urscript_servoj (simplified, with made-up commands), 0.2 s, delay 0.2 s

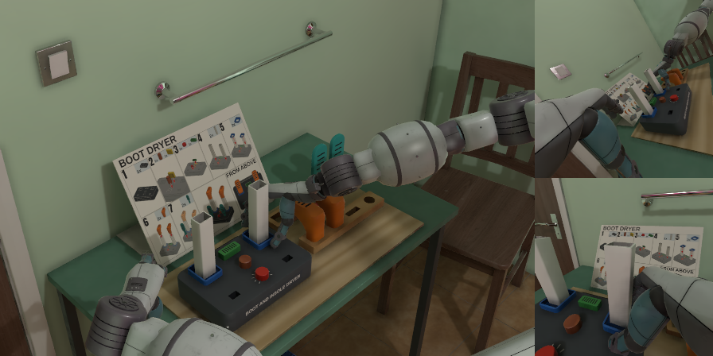R joints 61 42 -72 84 23 -35 92, 834 -174 100, 26 47 -85, 94 -32 12, 75, tips 23 8 153, 30 103 155, 6 105 155. L joints 59 29 -27 54 96 -69 -72, 867 247 213, 18 -38 -91, -38 82 -42, 119, tips 22 14 152, 30 -130 154, 6 -130 154. Torso joints 553. Base. Camera 271 1013 1183, 34 -74 -58, -91 -42 0
right: servoj([1.0640, 0.7384, -1.2545, 1.4647, 0.4065, -0.6025, 1.6024])
right: rq_move(93)
right: set_thumb([0.023, 0.008, 0.153])
right: set_index([0.030, 0.103, 0.155])
right: set_middle([0.006, 0.105, 0.155])
left: servoj([1.0379, 0.5082, -0.4710, 0.9497, 1.6773, -1.2065, -1.2492])
left: rq_move(0)
left: set_thumb([0.022, 0.014, 0.152])
left: set_index([0.030, -0.130, 0.154])
left: set_middle([0.006, -0.130, 0.154])
set_torso([0.553])
set_base([0.000, 0.000, 0.0000])

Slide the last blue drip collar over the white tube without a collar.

right: servoj([1.0713, 0.7488, -1.2497, 1.4863, 0.4143, -0.6180, 1.5972])
right: rq_move(89)
right: set_thumb([0.019, 0.006, 0.153])
right: set_index([0.030, 0.104, 0.155])
left: servoj([1.0377, 0.5090, -0.4709, 0.9527, 1.6771, -1.2063, -1.2475])
set_base([0.000, 0.000, 0.0001])
